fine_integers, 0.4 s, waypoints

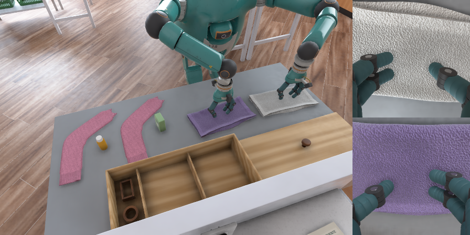R 552 -176 37, 0 0 -100, -17 99 0, 43, tips 0 -31 145, 12 30 146, -12 29 146. L 555 159 36, 0 -1 -100, 1 -100 1, 44, tips 0 31 146, 12 -30 147, -12 -30 146. Base. Camera 1133 -517 767, -64 15 -75, 29 96 -5
55176,-17587,3691,-2677,31250,28,4335,0,-3072,14507,1152,2997,14638,-1151,2949,14614,55515,15920,3626,31315,179,-55,4354,0,3077,14556,1151,-3022,14681,-1151,-2951,14640,0,0,0

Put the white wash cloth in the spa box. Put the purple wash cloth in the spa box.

55215,-17596,1880,-2663,31206,37,4397,0,-3083,14504,1152,3010,14632,-1152,3033,14704,55499,15891,1805,31315,173,-47,4351,0,3089,14553,1151,-3034,14674,-1151,-2963,14633,9,-14,0
